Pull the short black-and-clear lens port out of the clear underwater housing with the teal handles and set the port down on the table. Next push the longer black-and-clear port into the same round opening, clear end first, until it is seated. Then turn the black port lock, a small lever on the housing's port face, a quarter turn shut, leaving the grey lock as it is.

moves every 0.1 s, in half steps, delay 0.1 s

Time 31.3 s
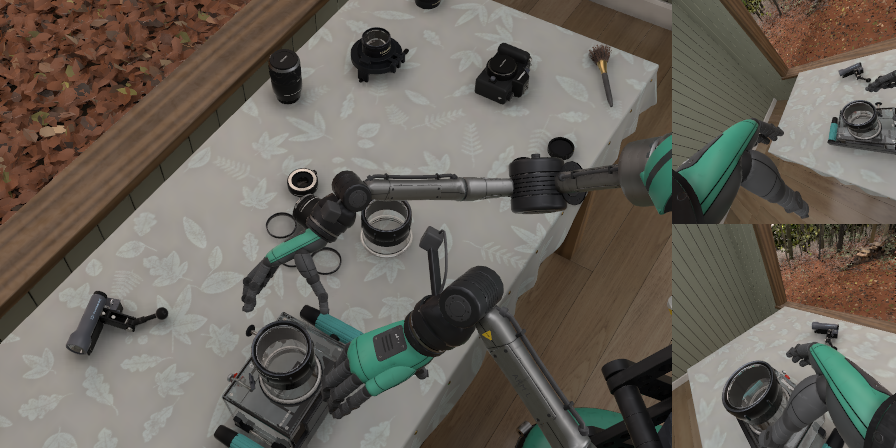C554 R463800431496566425400504509096t514483620i521612621m504611623r487611619l472608600e571787481 L500747373500600500599500517096t515512623i521394624m504394625r487393622l472396602e575737319

hold
hold
hold
Rm500499500l500503498
Rt500501501i498498501m500485501r499492502l499502499
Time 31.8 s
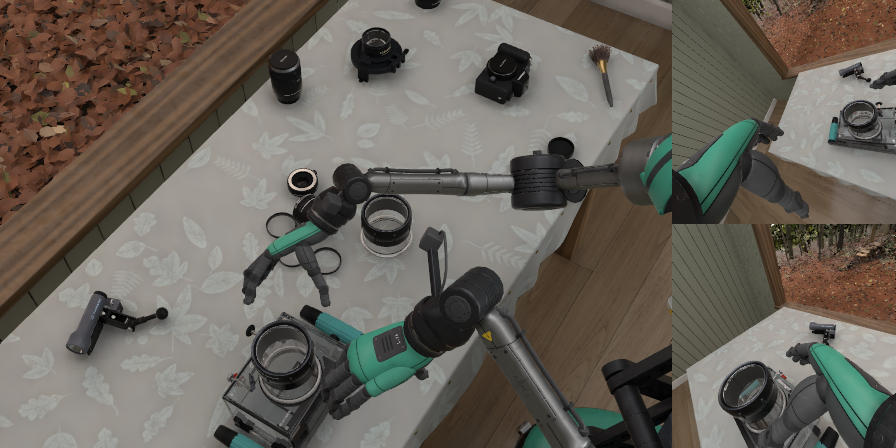C554 R464800433496566425400504509096t515483620i521612621m504612622r488613618l472609599e572787482 L500747373500600500599500517096t515512623i521394624m504394625r487393622l472396602e575737319

Rt500503502i496496502m501454490r500460499l501480508
Rt501505502i495495502m502440468r501433475l505445503
Rt501505502i496496502m502451455r502441453l508432475
Rm502477463r502469451l505452454
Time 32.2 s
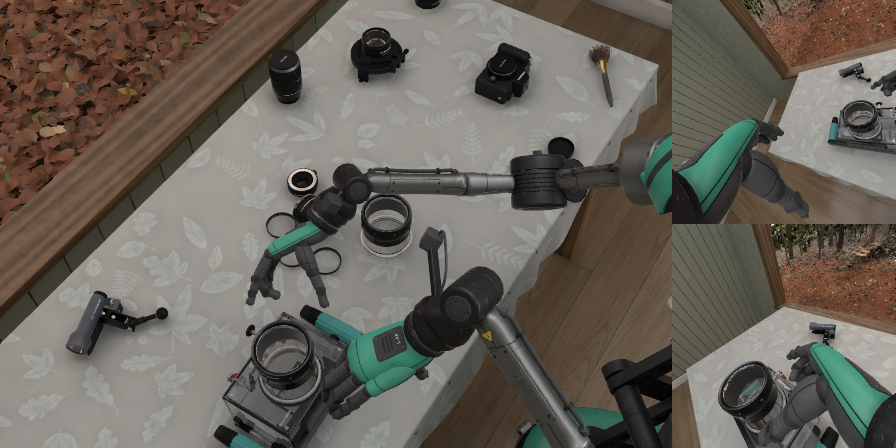C554 R464800433496566425400504509081t515486622i517608623m504557602r489557607l475571607e572787482 L500747373500600500599500517096t515512623i521394624m504394625r487393622l472396602e575737319

Rt500501501m501493482r501492474l502482461
Rm500498494r501499490l500499481
Rr500500498
R500498500m500500499r500500498 L500500500
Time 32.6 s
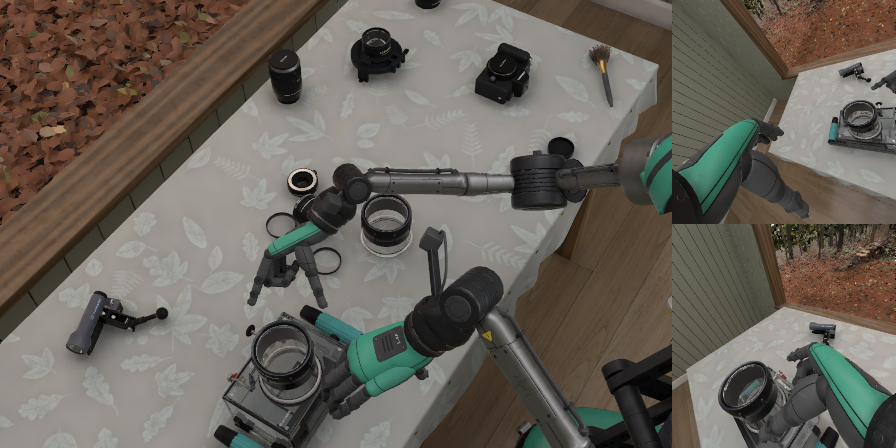C554 R464800433496566425400504509073t515488623i515606624m506543575r490540568l478538561e572787482 L500747373500600500599500517096t515512623i521394624m504394625r487393622l472396602e575737319

Rr500500498l501500499 L500504500e498512501
R500496500 L500510500e495522504
Re497508510 L500514500e494528505
Re495512511 L500516500e492530503
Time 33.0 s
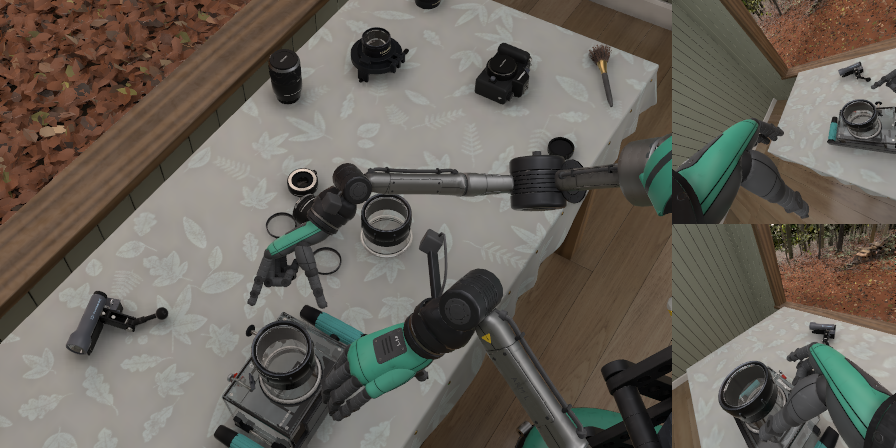C554 R464800433496566425400504509072t515488623i515606624m506544574r490540566l479539560e571787482 L500749373500600500599500517096t515512623i521394624m504394625r487393622l472396602e575739319

Re494516509 L500520500e491534504
R500498500e492522506 L500526500e491540504
Re492524506 L500528500e490544503
Re490528507 L500532500e488546504
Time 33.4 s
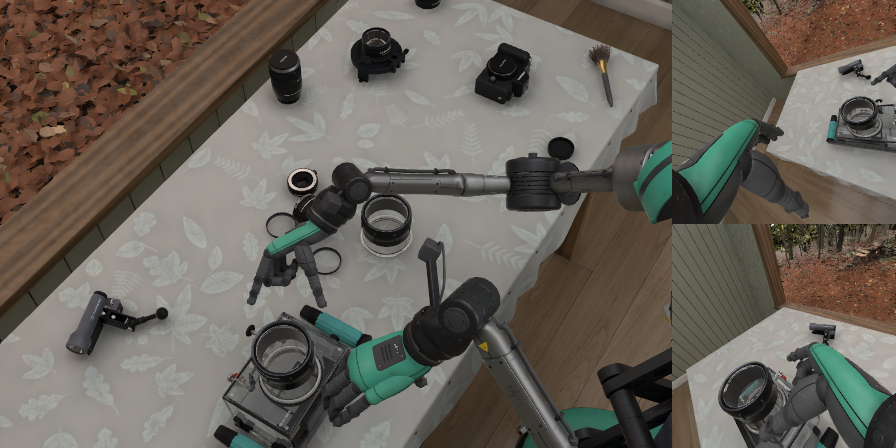C554 R464800433496566425400504509072t515488623i515606624m506544574r490540566l479539560e570790484 L499754373500600500599500517096t515512623i521394624m504394625r487393622l472396602e573746320

R500494500e489530508 L500534500e487550502
Re486534508 L500538500e485554503
Re486536508 L500540500e484556502
Re483536507 L500542500e484558502
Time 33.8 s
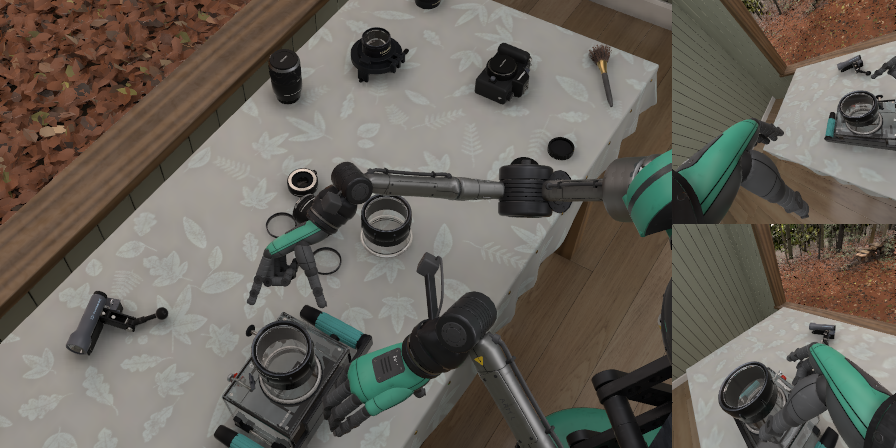C554 R464800433496566425401504509072t515488623i515606624m506544574r490540566l479539560e568797486 L499762373500600500599500517096t515512623i521394624m504394625r487393622l472396602e570757320

R500496497e482536506 L500544500e482558503
Re482536506 L500544500499500498500e482560503
Re480536507 L500546500e482560503
Re479536505 L500546500e481562501
